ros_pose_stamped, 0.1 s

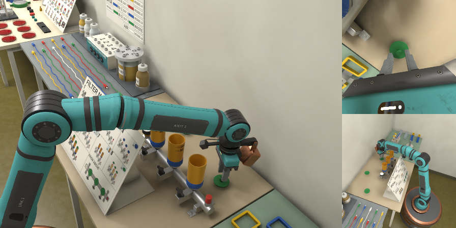R 373 -698 47, 0 0 -100, 94 34 0, 32. Base. Camera -437 -614 901, 79 12 -61, 19 -98 5
pose: {position: {x: 0.3725, y: -0.6979, z: 0.0471}, orientation: {x: -0.575, y: -0.818, z: 0.000, w: 0.002}}
gripper: {position: 0.0318}
base: {forward: 0.0000, left: 0.0000, turn_left: 0.000}

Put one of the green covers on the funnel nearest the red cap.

pose: {position: {x: 0.3734, y: -0.6989, z: 0.0284}, orientation: {x: -0.575, y: -0.818, z: 0.000, w: 0.002}}
